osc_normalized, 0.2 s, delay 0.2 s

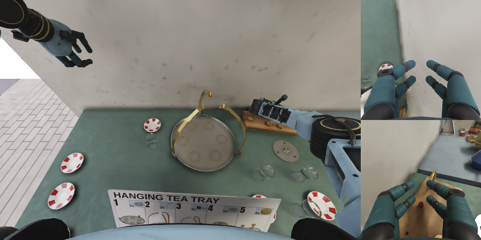R 615 -544 84, 30 -84 -45, -94 -34 0, 21, tips 19 -19 131, 19 19 131, -19 19 131, -19 -19 131. L 580 329 409, 64 0 -77, 77 0 64, 20, tips 19 18 131, 19 -18 131, -19 -18 131, -19 18 131. Base. Head 0 52. Camera 129 0 633, 61 0 -79, 0 -100 0

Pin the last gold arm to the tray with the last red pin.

[-0.001, -0.003, -0.052, 0.000, 0.000, 0.000, 0.62, 0.000, 0.000, 0.000, 0.000, 0.000, 0.000, 0.000, 0.000, 0.000, 0.000, 0.000, 0.000, 0.000, 0.000, 0.000, 0.000, 0.000, 0.000, 0.64, 0.000, 0.000, 0.000, 0.000, 0.000, 0.000, 0.000, 0.000, 0.000, 0.000, 0.000, 0.000, 0.000, 0.000, 0.000, 0.000, 0.000]
